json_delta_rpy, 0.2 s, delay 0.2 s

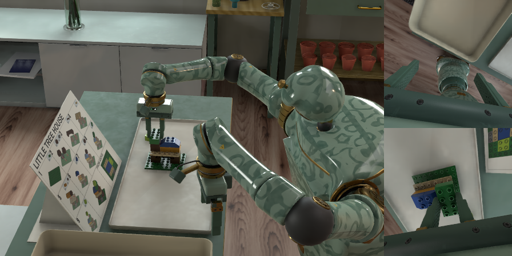R 513 -454 906, 1 0 -100, 96 -28 1, 30. L 462 164 1059, 0 0 -100, 0 -100 0, 110. Base. Camera 720 1307 2002, -16 -84 -52, -98 18 1

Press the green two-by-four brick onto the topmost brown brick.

{"right": {"grip": 0.42}}
